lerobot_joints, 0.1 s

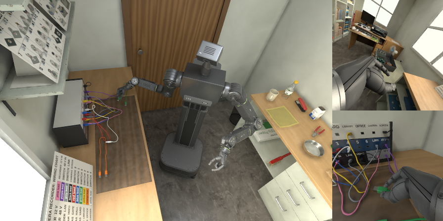R joints -28 2 93 96 63 -57 11, 41 -645 71, 67 -4 -74, -6 -100 0, 3, tips 13 28 104, 15 49 106, 5 38 53, -9 35 47, -18 35 43. L joints -1 47 -22 128 3 -43 125, 500 181 202, 56 -74 -37, -76 -64 11, 13, tips 13 -21 104, 13 -57 105, 5 -36 63, -8 -34 55, -18 -33 50. Torso joints 809. Base. Camera 1070 -37 1282, -64 -12 -76, -27 96 8
{"right_j1.pos": -27.6, "right_j2.pos": 1.7, "right_j3.pos": 92.7, "right_j4.pos": 96.2, "right_j5.pos": 63.2, "right_j6.pos": -56.7, "right_j7.pos": 11.0, "right_grip.pos": 4, "right_thumb_x.pos": 13.2, "right_thumb_y.pos": 27.6, "right_thumb_z.pos": 104.3, "right_index_x.pos": 15.0, "right_index_y.pos": 48.7, "right_index_z.pos": 105.7, "right_middle_x.pos": 5.5, "right_middle_y.pos": 38.0, "right_middle_z.pos": 52.7, "right_ring_x.pos": -8.8, "right_ring_y.pos": 35.3, "right_ring_z.pos": 47.4, "right_little_x.pos": -18.2, "right_little_y.pos": 35.0, "right_little_z.pos": 42.7, "left_j1.pos": -1.0, "left_j2.pos": 47.3, "left_j3.pos": -21.5, "left_j4.pos": 128.2, "left_j5.pos": 2.7, "left_j6.pos": -43.2, "left_j7.pos": 125.3, "left_grip.pos": 16, "left_thumb_x.pos": 12.8, "left_thumb_y.pos": -21.2, "left_thumb_z.pos": 104.2, "left_index_x.pos": 12.7, "left_index_y.pos": -57.1, "left_index_z.pos": 105.2, "left_middle_x.pos": 5.4, "left_middle_y.pos": -36.3, "left_middle_z.pos": 62.6, "left_ring_x.pos": -8.3, "left_ring_y.pos": -33.9, "left_ring_z.pos": 55.3, "left_little_x.pos": -18.2, "left_little_y.pos": -33.1, "left_little_z.pos": 50.1, "t1.pos": 808.5, "forward.pos": 0.0, "left.pos": 0.0, "turn_left.pos": 0.0}

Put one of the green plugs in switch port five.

{"right_j1.pos": -23.3, "right_j2.pos": 0.3, "right_j3.pos": 93.7, "right_j4.pos": 104.5, "right_j5.pos": 47.5, "right_j6.pos": -56.2, "right_j7.pos": 28.8, "right_grip.pos": 0, "right_thumb_x.pos": 15.6, "right_thumb_y.pos": 43.6, "right_thumb_z.pos": 98.5, "right_index_x.pos": 16.1, "right_index_y.pos": 33.2, "right_index_z.pos": 98.7, "right_middle_x.pos": 5.5, "right_middle_y.pos": 37.5, "right_middle_z.pos": 53.4, "right_ring_x.pos": -9.0, "right_ring_y.pos": 35.5, "right_ring_z.pos": 47.5, "right_little_x.pos": -17.7, "right_little_y.pos": 34.5, "right_little_z.pos": 43.4, "left_j1.pos": -1.0, "left_j2.pos": 47.3, "left_j3.pos": -21.5, "left_j4.pos": 128.2, "left_j5.pos": 2.7, "left_j6.pos": -43.2, "left_j7.pos": 125.3, "left_grip.pos": 17, "left_thumb_x.pos": 12.7, "left_thumb_y.pos": -21.2, "left_thumb_z.pos": 104.2, "left_index_x.pos": 12.6, "left_index_y.pos": -56.9, "left_index_z.pos": 105.2, "left_middle_x.pos": 5.3, "left_middle_y.pos": -37.1, "left_middle_z.pos": 61.9, "left_ring_x.pos": -8.3, "left_ring_y.pos": -33.9, "left_ring_z.pos": 55.3, "left_little_x.pos": -18.0, "left_little_y.pos": -33.3, "left_little_z.pos": 49.2, "t1.pos": 808.6, "forward.pos": 0.0, "left.pos": 0.0, "turn_left.pos": 0.0}
